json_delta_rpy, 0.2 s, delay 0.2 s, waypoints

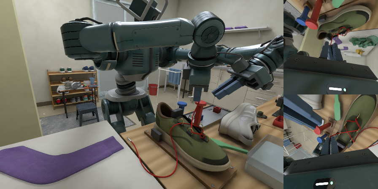R 489 -63 994, -21 42 -88, 49 -73 -47, 5. L 526 -7 1006, -47 -55 -69, 78 -63 -3, 16. Base. Camera 722 -453 1129, -77 55 -31, 57 82 5

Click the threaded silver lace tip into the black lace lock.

{"right": {"position": {"x": -1.7, "y": -0.9, "z": 1.7}, "rotation": {"roll": 5.1, "pitch": -16.6, "yaw": 27.6}, "grip": 0.00}, "left": {"position": {"x": -0.4, "y": -0.2, "z": -0.3}, "rotation": {"roll": -2.3, "pitch": -0.6, "yaw": -3.5}}, "base": {"forward": -0.2, "left": -0.1, "turn_left": 0.0}}
